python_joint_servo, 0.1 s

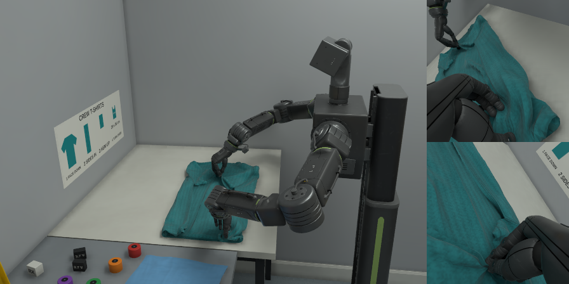R joints 65 52 -82 114 47 -57 37, 508 -140 41, 3 -6 -100, 85 52 0, 0, tips 11 37 104, 18 39 104, 4 41 107, -11 38 102, -23 40 91. L joints 36 78 -57 114 107 -52 -62, 386 261 20, 0 -4 -100, -15 99 -4, 30, tips 13 -18 104, 18 -61 105, 4 -61 105, -10 -61 103, -23 -63 92. Torso joints 654. Base. Camera 105 1427 775, 25 -91 -34, -97 -25 -3
right.servo_j([1.135, 0.904, -1.423, 1.995, 0.813, -0.997, 0.653])
right.gripper.move(0.000)
right.move_thumb(0.011, 0.037, 0.104)
right.move_index(0.018, 0.039, 0.104)
right.move_middle(0.004, 0.041, 0.107)
right.move_ring(-0.011, 0.038, 0.102)
right.move_little(-0.023, 0.040, 0.091)
left.servo_j([0.636, 1.353, -0.996, 1.990, 1.869, -0.913, -1.076])
left.gripper.move(0.030)
left.move_thumb(0.013, -0.018, 0.104)
left.move_index(0.018, -0.061, 0.105)
left.move_middle(0.004, -0.061, 0.105)
left.move_ring(-0.010, -0.061, 0.103)
left.move_little(-0.023, -0.063, 0.092)
torso.move(0.654)
base.move(0.000, 0.000, 0.000)

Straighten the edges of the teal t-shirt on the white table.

right.servo_j([1.152, 0.862, -1.431, 1.980, 0.753, -1.050, 0.661])
right.move_thumb(0.017, 0.069, 0.085)
right.move_index(0.015, 0.021, 0.094)
right.move_middle(0.004, 0.028, 0.099)
right.move_ring(-0.011, 0.039, 0.102)
left.servo_j([0.634, 1.352, -0.997, 1.988, 1.871, -0.910, -1.080])
left.move_thumb(0.013, -0.018, 0.105)
left.move_index(0.018, -0.060, 0.105)
left.move_middle(0.003, -0.061, 0.105)
left.move_ring(-0.010, -0.061, 0.102)
